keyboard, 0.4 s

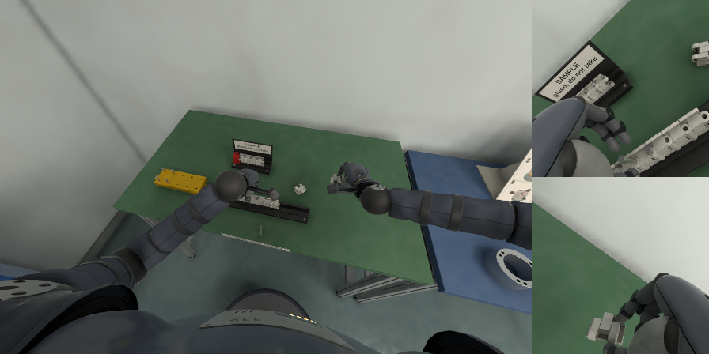R 264 566 405, -4 94 34, 15 -33 93, 10, tips 15 30 124, 16 66 126, 6 44 66, -10 41 59, -21 41 53. L -53 572 351, -5 100 0, -23 -1 -97, 26, tips 16 -27 124, 24 -68 125, 6 -68 125, -10 -41 64, -22 -40 58. Base. Head 7 54. Camera 651, 0 81 59, 100 0 0

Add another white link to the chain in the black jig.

R> a45 r1 s28 i3 q19 l16 x10 L> ring 0 0 2 little 0 1 2
